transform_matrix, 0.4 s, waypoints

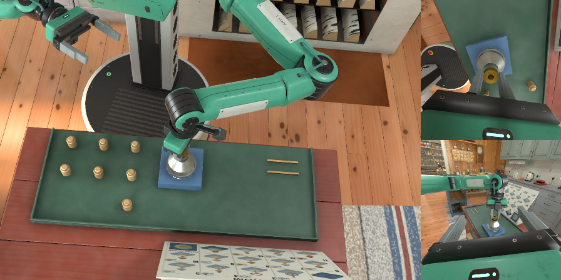R 408 38 317, 35 93 -7, 91 -32 25, 110. L 538 281 131, 0 -1 -100, 97 -25 0, 30. Base. Camera 1094 403 1233, -48 -5 -88, -22 97 7
right matrix: -0.212 0.912 0.351 0.408 0.154 -0.323 0.934 0.038 0.965 0.252 -0.072 0.317; gripper: 0.110
left matrix: 0.245 0.970 -0.003 0.538 0.969 -0.245 -0.006 0.281 -0.007 -0.001 -1.000 0.131; gripper: 0.030
base: 0.000 0.000 0.000

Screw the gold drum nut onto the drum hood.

right matrix: -0.211 0.912 0.351 0.408 0.154 -0.323 0.934 0.038 0.965 0.251 -0.073 0.317
left matrix: 0.850 0.526 -0.008 0.538 0.526 -0.850 -0.002 0.281 -0.008 -0.002 -1.000 0.129; gripper: 0.000
